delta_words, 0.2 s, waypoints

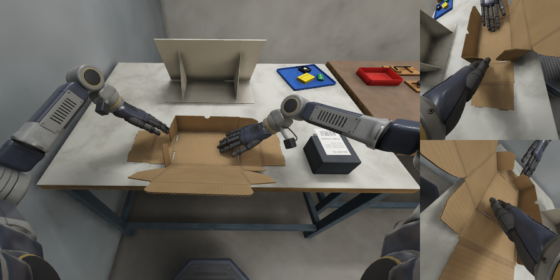R 140 553 400, 3 100 0, -100 3 6, 30, tips 56 104 74, 27 144 97, 4 153 102, -18 145 98, -40 123 85. L -246 486 410, -14 96 -25, -88 -24 -41, 29, tips 56 -104 74, 26 -143 98, 4 -154 102, -18 -145 97, -40 -123 86. Base. Head 0 50. Camera 1326, 0 77 64, 100 0 0

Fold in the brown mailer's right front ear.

R right 4 down 6 near 1 tipnear 1 tipright 2 close 15t500500500i500500500m500484515r500500500l500500500 L right 23 down 3 near 4 tipaway 1 cw 3 tipright 1 close 1t500500500i502499499m500500500r500500500l500499500 B500500500
